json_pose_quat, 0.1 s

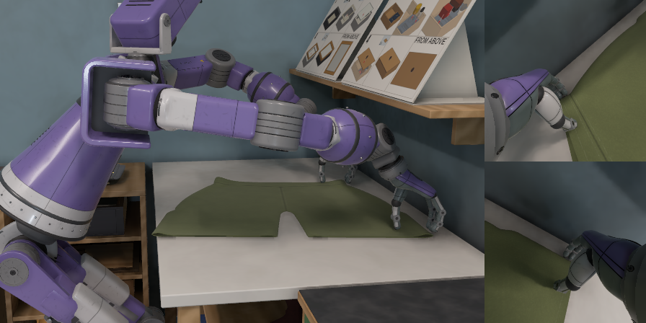R 717 -211 21, 0 0 -100, 99 -16 0, 60, tips 15 9 124, 21 84 126, 4 85 125, -12 85 122. L 676 219 21, 0 0 -100, -99 16 0, 60, tips 15 -9 124, 21 -84 125, 4 -84 125, -12 -85 122. Base. Camera 93 -1423 463, 17 96 -22, 98 -18 1
{"right": {"position": [0.717, -0.211, 0.021], "rotation": [0.002, 0.760, 0.650, 0.001], "gripper": 0.060, "thumb": [0.015, 0.009, 0.124], "index": [0.021, 0.084, 0.126], "middle": [0.004, 0.085, 0.125], "ring": [-0.012, 0.085, 0.122]}, "left": {"position": [0.676, 0.219, 0.021], "rotation": [0.001, 0.649, -0.761, 0.000], "gripper": 0.060, "thumb": [0.015, -0.009, 0.124], "index": [0.021, -0.084, 0.125], "middle": [0.004, -0.084, 0.125], "ring": [-0.012, -0.085, 0.122]}, "base": [0.000, 0.000, 0.000]}

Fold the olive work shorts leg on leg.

{"right": {"position": [0.718, -0.211, 0.016]}, "left": {"position": [0.676, 0.219, 0.017], "rotation": [0.000, 0.649, -0.761, 0.000]}}
